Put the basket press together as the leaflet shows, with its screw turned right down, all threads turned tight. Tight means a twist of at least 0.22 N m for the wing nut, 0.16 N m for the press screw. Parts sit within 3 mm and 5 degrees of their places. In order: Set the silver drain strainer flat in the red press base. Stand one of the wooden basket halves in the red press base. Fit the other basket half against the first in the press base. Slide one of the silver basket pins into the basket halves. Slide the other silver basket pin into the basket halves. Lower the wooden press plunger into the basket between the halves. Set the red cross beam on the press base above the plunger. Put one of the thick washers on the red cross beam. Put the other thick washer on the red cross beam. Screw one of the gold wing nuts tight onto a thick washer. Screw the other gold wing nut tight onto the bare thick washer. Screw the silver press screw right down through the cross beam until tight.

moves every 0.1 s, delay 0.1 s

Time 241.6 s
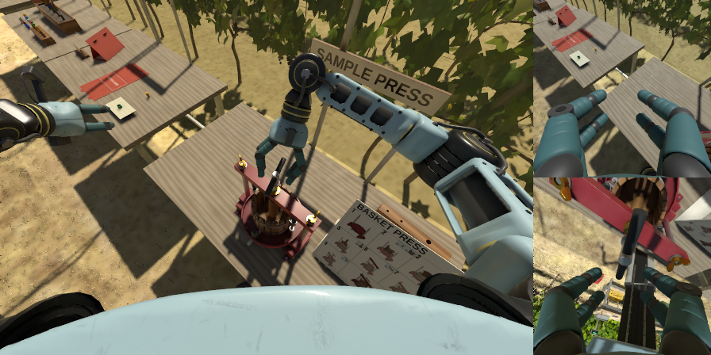C559 R508608314473582450596521483051t519466631i519534631m481534631r481467631e585577298 L398591343496564576600500505039t519528631i519472631m481472631r481528631e375550229

R501515496489494508500
R501516497
R501512498
hold
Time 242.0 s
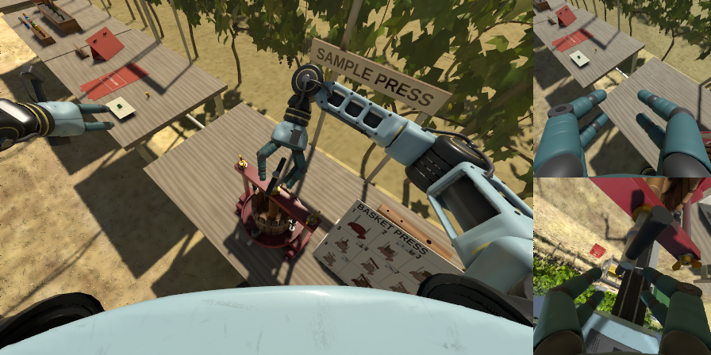C559 R508610313468568434594531487051t519466631i519534631m481534631r481467631e583580298 L398591343496564576600500505039t519528631i519472631m481472631r481528631e376550229

hold
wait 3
R502499499
R503499499
hold
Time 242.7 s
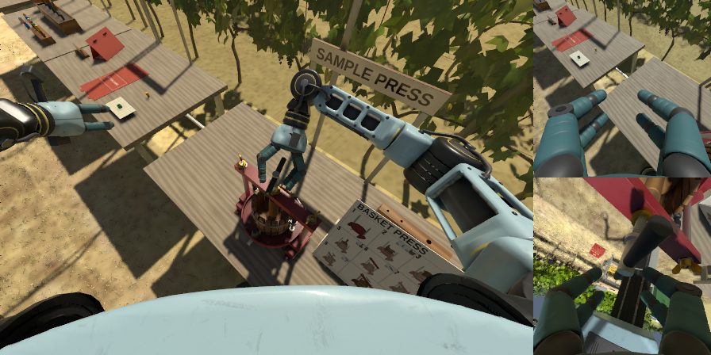C559 R508613313469568434594531487051t519466631i519534631m481534631r481467631e583581298 L398591343496564576600500505039t519528631i519472631m481472631r481528631e376550229

hold
R502500498
hold
hold
R488499489
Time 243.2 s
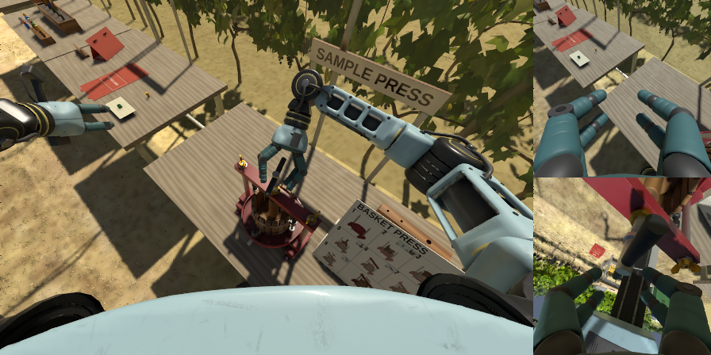C559 R509613312469568434594531487051t519466631i519534631m481534631r481467631e583581298 L398591343496564576600500505039t519528631i519472631m481472631r481528631e376550229

R473500482
R459500489
R455501507
R466500530501501500500
